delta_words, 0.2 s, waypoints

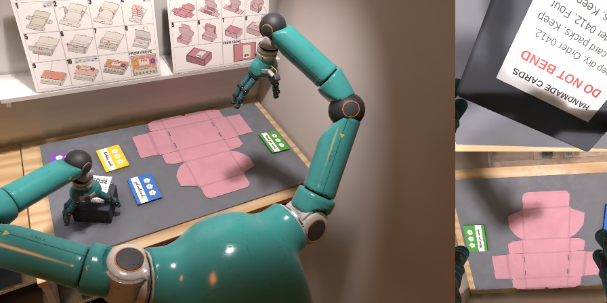R 171 623 901, 0 100 0, -89 0 -45, 126, tips 0 -75 146, 12 74 147, -12 74 147. L -321 967 664, 0 100 0, 90 0 43, 126, tips 0 86 139, 12 -76 145, -12 -75 145. Base. Camera 1024, 9 69 72, 99 -13 0

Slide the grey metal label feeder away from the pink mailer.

R left 2 up 1 tipaway 0 L left 29 down 4 near 62 ccw 1 close 1t500487507i500500500m500500500 B500500500
